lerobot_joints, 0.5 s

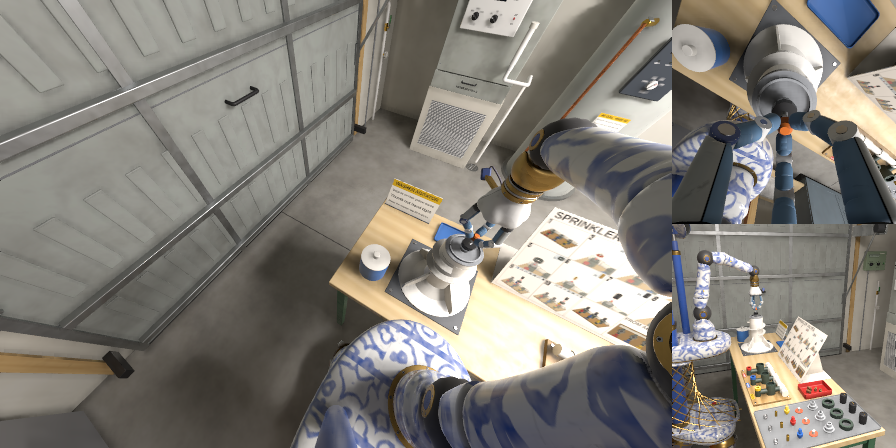R joints -4 3 6 109 -1 68 93, 421 60 1026, 0 -1 -100, 12 -99 1, 12, tips 0 -13 146, 13 7 146, -12 7 146. Torso joints 470. Base. Camera 1 190 1483, 48 31 -82, 54 -84 0
{"j1.pos": -4.1, "j2.pos": 2.6, "j3.pos": 6.0, "j4.pos": 109.4, "j5.pos": -1.0, "j6.pos": 68.0, "j7.pos": 93.5, "grip.pos": 8, "thumb_x.pos": 0.0, "thumb_y.pos": -12.7, "thumb_z.pos": 146.2, "index_x.pos": 12.7, "index_y.pos": 7.1, "index_z.pos": 145.9, "middle_x.pos": -12.2, "middle_y.pos": 7.1, "middle_z.pos": 146.1, "t1.pos": 469.6, "forward.pos": 0.0, "left.pos": 0.0, "turn_left.pos": 0.0}

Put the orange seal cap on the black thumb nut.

{"j1.pos": -3.8, "j2.pos": 3.3, "j3.pos": 5.8, "j4.pos": 110.3, "j5.pos": -0.5, "j6.pos": 66.6, "j7.pos": 92.3, "grip.pos": 0, "thumb_x.pos": 0.0, "thumb_y.pos": -7.9, "thumb_z.pos": 143.4, "index_x.pos": 6.2, "index_y.pos": 3.8, "index_z.pos": 142.5, "middle_x.pos": -6.3, "middle_y.pos": 3.8, "middle_z.pos": 143.2, "t1.pos": 469.6, "forward.pos": 0.0, "left.pos": 0.0, "turn_left.pos": 0.0}
